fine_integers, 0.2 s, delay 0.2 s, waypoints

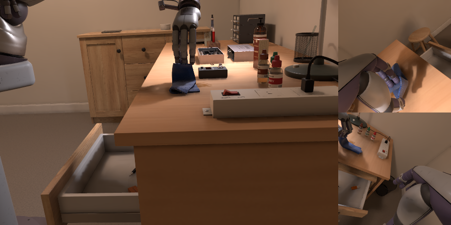R 477 137 960, 0 0 -100, 80 60 0, 106, tips 16 -12 136, 28 115 137, 6 116 138, -18 116 134. L 446 587 812, 6 -7 -100, -77 63 -9, 34, tips 17 -27 137, 25 -77 138, 5 -77 138, -14 -78 134. Camera 1140 126 942, -81 48 -32, 52 85 -5
47712,13719,95974,13984,28129,-14,10560,1640,-1215,13572,2838,11469,13733,550,11575,13786,-1762,11578,13387,44551,58713,81242,-13260,28125,-1410,3364,1658,-2666,13674,2476,-7669,13788,550,-7691,13790,-1415,-7752,13401

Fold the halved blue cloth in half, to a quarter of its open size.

47705,13728,95979,13981,28135,0,10560,1638,-1213,13573,2837,11468,13733,550,11575,13786,-1762,11577,13388,47136,57266,81569,-13433,28465,-254,5341,1658,-1666,13674,2576,-8669,13788,550,-8691,13790,-1515,-8752,13401
